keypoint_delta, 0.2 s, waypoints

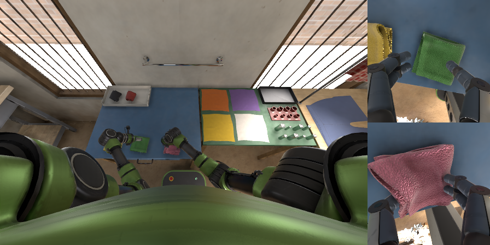R -82 914 264, 21 98 -2, 97 -21 -8, 55, tips 0 -37 145, 12 35 147, -12 36 147. L -362 852 289, -10 96 25, 99 9 6, 65, tips 0 42 145, 12 -40 146, -12 -40 146. Base. Head 0 63. Camera 1705, 0 89 45, 100 0 0

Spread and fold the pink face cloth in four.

R512501500491494500458513503t500509499i500492499m500491498 L500500500505500500496500500t500500500i500500500m500500500 B500500500 E501500
